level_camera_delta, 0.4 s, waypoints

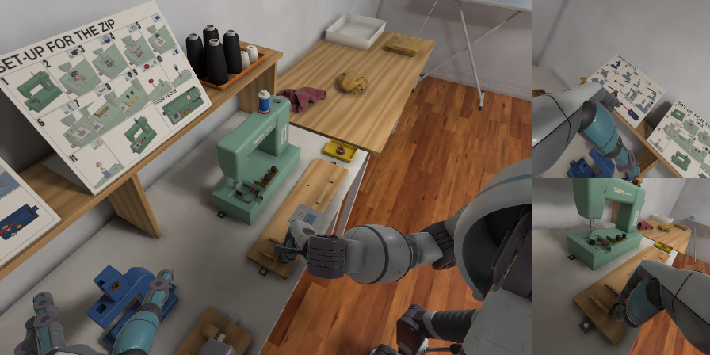R 69 800 470, -30 95 5, 16 0 99, 3, tips 21 41 153, 24 74 155, 9 56 78. L -201 395 169, -33 32 89, 95 9 31, 119, tips 21 13 152, 30 -130 154, 6 -130 154. Base. Camera 850, 1 72 69, 100 -1 0

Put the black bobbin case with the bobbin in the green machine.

R501479500500500500497t500507498i501493498m500500500 B500500500
